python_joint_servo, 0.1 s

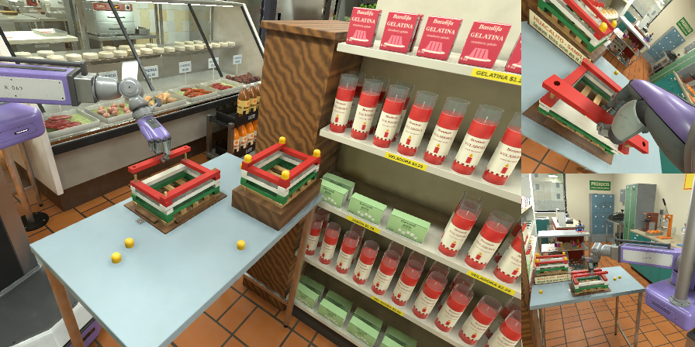R joints -34 88 29 -30 -65 55, 585 272 150, 0 -1 -100, 97 -24 0, 19, tips 15 29 123, 24 63 123, 6 63 123, -8 29 65, -17 31 57. Torso joints 705. Base. Camera 1211 -476 656, -29 81 -50, 92 39 9
arm.servo_j([-0.591, 1.544, 0.029, -0.521, -1.132, 0.961])
arm.gripper.move(0.019)
arm.move_thumb(0.015, 0.029, 0.123)
arm.move_index(0.024, 0.063, 0.123)
arm.move_middle(0.006, 0.063, 0.123)
arm.move_ring(-0.008, 0.029, 0.065)
arm.move_little(-0.017, 0.031, 0.057)
torso.move(0.705)
base.move(0.000, 0.000, 0.000)

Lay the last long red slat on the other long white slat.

arm.servo_j([-0.589, 1.531, 0.028, -0.521, -1.116, 0.958])
arm.gripper.move(0.004)
arm.move_thumb(0.019, 0.048, 0.116)
arm.move_index(0.023, 0.054, 0.121)
arm.move_middle(0.005, 0.056, 0.120)
arm.move_ring(-0.008, 0.029, 0.063)
arm.move_little(-0.016, 0.030, 0.058)
